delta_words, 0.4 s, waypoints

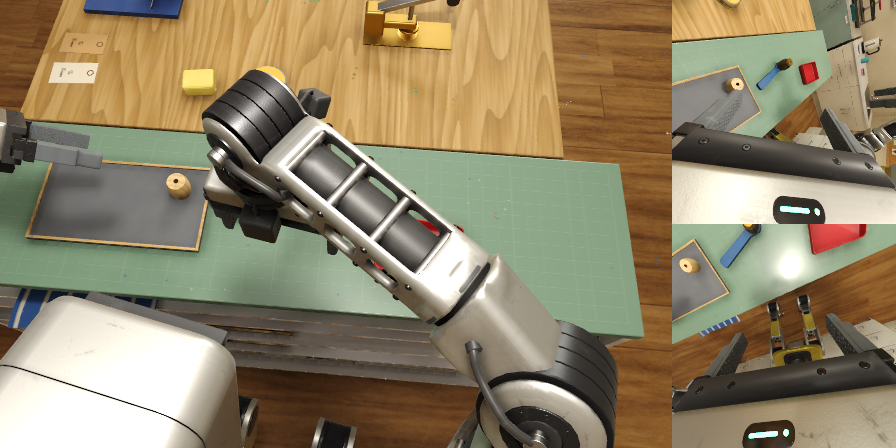R -61 540 224, 0 100 0, 97 0 -26, 110. L -337 608 369, 81 57 12, 51 -60 -61, 110. Base. Camera 843, 0 92 39, 100 0 0

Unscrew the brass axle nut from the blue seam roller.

R right 0 L right 80 down 19 away 9 tipaway 14 cw 19 tipleft 8
